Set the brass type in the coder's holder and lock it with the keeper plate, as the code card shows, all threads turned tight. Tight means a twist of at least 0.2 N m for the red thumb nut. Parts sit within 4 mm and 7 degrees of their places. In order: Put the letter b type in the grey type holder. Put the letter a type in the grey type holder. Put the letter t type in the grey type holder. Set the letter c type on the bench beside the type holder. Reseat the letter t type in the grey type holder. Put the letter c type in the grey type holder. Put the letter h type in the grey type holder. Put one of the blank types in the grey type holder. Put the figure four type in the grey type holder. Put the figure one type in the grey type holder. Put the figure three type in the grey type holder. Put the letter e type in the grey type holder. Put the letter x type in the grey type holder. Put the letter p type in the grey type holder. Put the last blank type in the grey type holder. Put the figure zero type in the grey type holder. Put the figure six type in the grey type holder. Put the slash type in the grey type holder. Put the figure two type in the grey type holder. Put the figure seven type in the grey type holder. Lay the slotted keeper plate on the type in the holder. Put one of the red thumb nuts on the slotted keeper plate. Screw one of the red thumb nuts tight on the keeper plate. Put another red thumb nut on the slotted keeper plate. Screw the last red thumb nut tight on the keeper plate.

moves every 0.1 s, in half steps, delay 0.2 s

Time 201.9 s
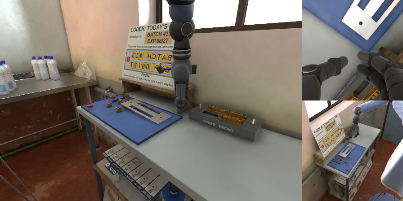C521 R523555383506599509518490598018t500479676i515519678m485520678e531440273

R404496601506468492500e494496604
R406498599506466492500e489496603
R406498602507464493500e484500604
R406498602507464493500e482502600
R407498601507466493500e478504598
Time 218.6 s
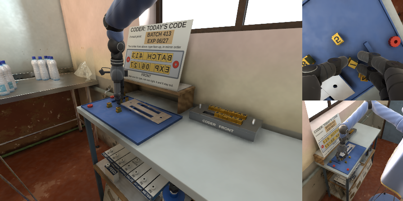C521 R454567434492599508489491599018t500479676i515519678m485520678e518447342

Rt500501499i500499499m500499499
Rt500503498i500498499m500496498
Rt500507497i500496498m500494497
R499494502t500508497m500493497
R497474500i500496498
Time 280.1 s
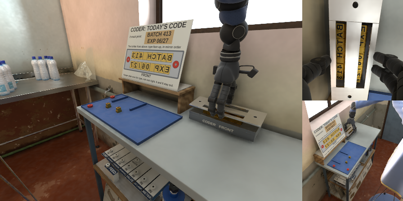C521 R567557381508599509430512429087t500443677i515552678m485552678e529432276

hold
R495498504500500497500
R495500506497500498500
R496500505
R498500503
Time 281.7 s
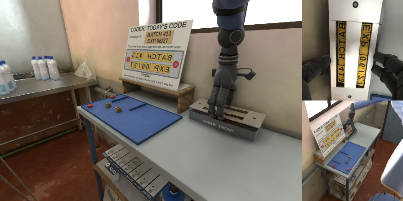C521 R567560383509599508431512429087t500443677i515552678m485552678e530433279

R494498498t500511500i500491500m500490500
R494498498500500500500t500504500i500497500m500497500
R492498497499500502500t500499500i500501500m500501500
R492498497t500499500i500503500m500503500
R492498497499500502500t500501500i500501500m500502500
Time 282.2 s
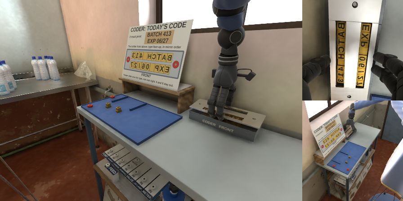C521 R567560383509599508431512429088t500441677i515552678m485552678e530433279

R491496496496500502500t500501500i500503500m500503500
R494494495496500502500t500497500i500506500m500506500
R495496496498500503500t500495500i500509500m500509500
R497498498498500503500
R496500499
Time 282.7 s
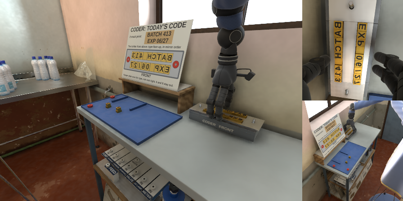C521 R566560382507600505430509429095t500440677i515557678m485557678e530433280

R497500500
R497502500
R497502500497500500500
R497502500
R497502500
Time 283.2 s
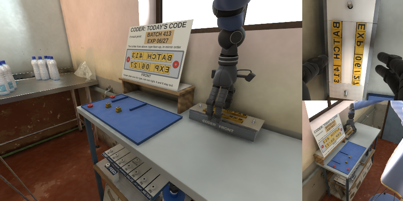C521 R566561381506600504430507429103t500436677i515562678m485562678e530433281

R498504499
R497504500
R497502500
R497500500499500502500e505520504
Re504518501
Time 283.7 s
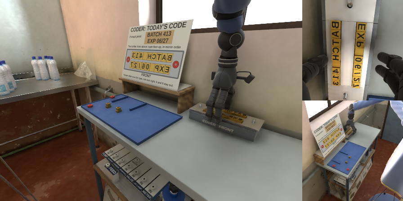C521 R566563381505600503430506429104t500436677i515562678m485562678e530434282

hold
hold
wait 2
R496494499
R492476497t500501500
R482456494
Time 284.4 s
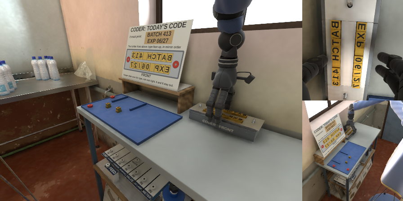C521 R566563381505600503430506429104t500435677i515562678m485562678e530435282

R445454480
R406468469500498500500t500505500i500496500m500496500e494484451
R378482478500488500500t500512500i500488500m500488500e494488464
R366490501499474502500i500488500e497490490
R361494520498464503500t500508500i500488500m500488500e498490516
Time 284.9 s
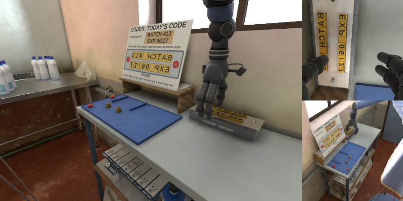C521 R552555377505600504431506428100t500439677i515561678m485561678e529431274

R363496532498460503500t500504500i500488500m500488500e500490534
R364498534498456503500t500503500i500488500m500488500e499490546
R363498536498452503500t500510500i500488500m500488500e498488558
R365498540499450502500t500512500i500488500m500488500
R365498543499448502500t500512500i500488500m500488500
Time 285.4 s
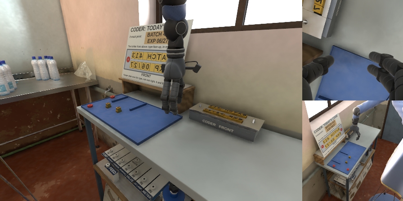C521 R517554382503600504460505408070t500450677i515542678m485542678e528427278

R363500542498446503500t500512500i500488500m500488500e491490587
R363498542498444503500t500512500i500490500m500490500e486486594
R365496543497444500500t500512500i500495500m500495500e483486599
R366498541499446502500t500502500e478492602
R366498541499448502500t500505499i500494499m500494499e472492606
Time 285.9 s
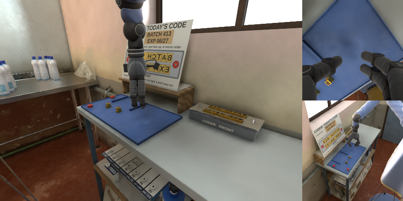C521 R485554391501600503503503400038t500466677i515527678m485527678e525422300

R366498541499448502500t500502500i500499500m500498500e464490610
R366498541497450500500t500508498i500495499m500495499
R367498544497454500500t500502500i500501500m500501500
R367500544499456502500
R372504548499460502500e438502616
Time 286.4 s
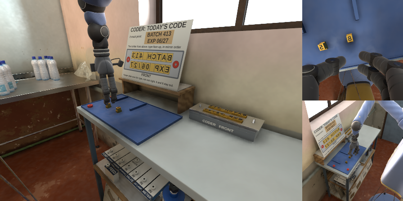C521 R446554403501600501552501415023t500476676i515522678m485522678e515418332

R384508554500468500500
R401512562500478500500
R442522567502488501500
R483528564
R505532544
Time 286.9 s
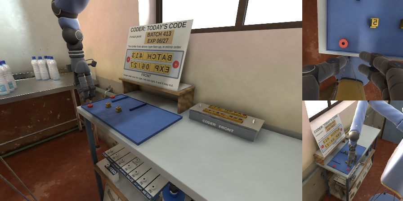C521 R417557417501600500575499434025t500475676i515523678m485523678e497419363

R506530522
R501518508
hold
hold
R498498499500500500500
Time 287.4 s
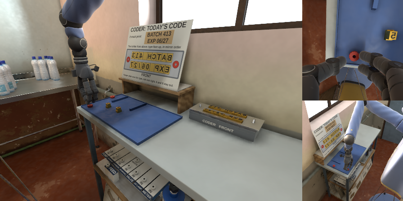C521 R417564426500600501575500434025t500475676i515523678m485523678e494426370

R500500500
R502510501e502506501
R503522502497502500500e501514506
R502524501
R500520500
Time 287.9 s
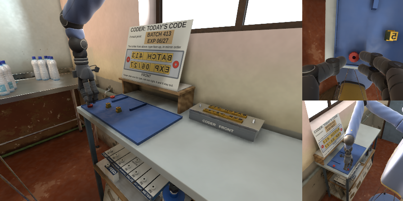C521 R417565426500600501575500434025t500475676i515523678m485523678e495426370

R498514499
R497510500t500503500i500497500m500496500
Rt500504500i500496500
Rm500496500
Rt500504500i500496500m500496500
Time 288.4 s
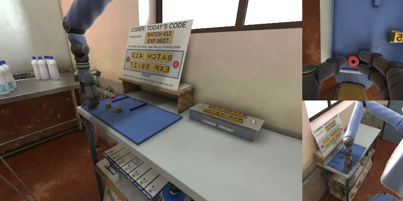C521 R418570426500600500575500434023t500476676i515522678m485522678e495430372

Rt500504500i500496500m500496500
Rt500501500i500501500m500499500
Rt500503499i500499499m500498499
Rt500505498i500497499m500497499
R498498499
R498478499t500505498i500496499m500496499
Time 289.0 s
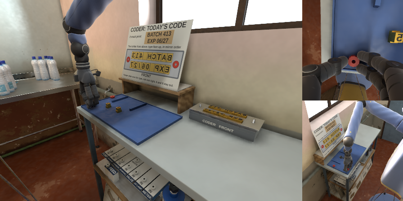C521 R418570426500600500575500434018t500479677i515519678m485519678e495430372

R501452498500502500500t500504499i500497499
R520430490501510498500
R545422476500518500500
R577440462500524500500e550460410
R601464452500528500500t500505498i500497499m500496499e560476397
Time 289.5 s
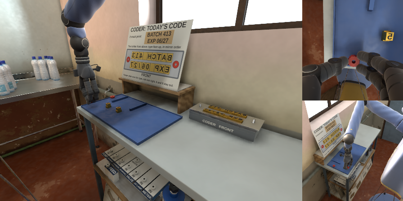C521 R420561425500600500573500431016t500480676i515518678m485519678e496424367

R612484451498532499500e562492394
R614494449497534500500t500504499i500498500m500497499e560506393
R612498448497534500500e557510391
R613498446498536499500t500503499e550508390
R613498446500536497500i500497499e544510391
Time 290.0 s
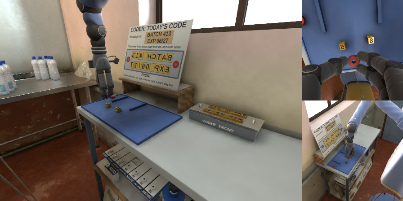C521 R446553413499600500552501415016t500480676i515518678m485519678e511418341

R613498446500538497500e539512392
R615498447500538500500t500504499e531514396
R614498449500536500500e525510397
R615496447498534499500
R614496449500534497500
